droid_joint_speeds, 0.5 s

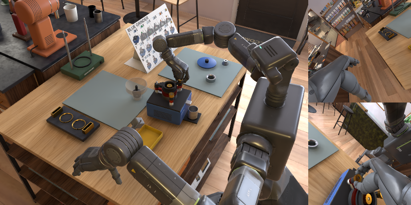R joints 107 34 -113 69 125 -114 -149, 459 -273 186, -1 0 -100, -100 -4 1, 16, tips 16 30 124, 24 62 125, 7 61 125, -10 43 56, -22 42 51. L joints 11 110 18 93 107 -78 9, 399 487 408, 0 0 -100, -100 0 0, 96, tips 15 12 123, 21 -106 124, 4 -106 125, -13 -107 122, -28 -104 102. Torso joints 294. Base. Camera 27 858 1142, 34 -65 -68, -90 -44 -2

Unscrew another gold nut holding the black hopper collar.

[-0.02, 0.14, 0.01, -0.04, 0.26, 0.22, 0.60, 0.81, -0.002, -0.037, 0.012, 0.003, 0.020, 0.006, 0.000, 0.013, 0.004, 0.000, 0.000, 0.000, 0.000, 0.000, 0.000, 0.00, -0.01, -0.01, 0.01, -0.01, 0.01, 0.00, 0.00, 0.000, 0.000, 0.000, 0.000, 0.000, 0.000, 0.000, 0.000, 0.000, 0.000, 0.000, 0.000, 0.000, 0.000, 0.000, 0.004, 0.000, 0.000, 0.000]
